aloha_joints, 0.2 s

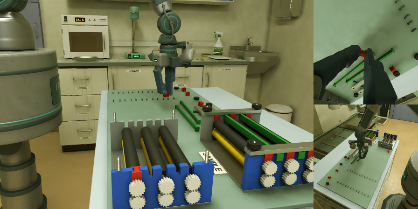R joints 3 48 106 1 25 60, 564 -31 79, 1 0 -100, 90 44 1, 16. Torso joints 283. Base. Camera 296 -905 296, 24 93 -28, 97 -25 1
[0.061, 0.844, 1.849, 0.013, 0.432, 1.039, 0.18, 0.283, 0.000, 0.000, 0.000]

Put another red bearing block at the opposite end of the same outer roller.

[0.169, 0.786, 1.943, 0.024, 0.398, 0.746, 0.11, 0.283, 0.000, 0.000, 0.000]
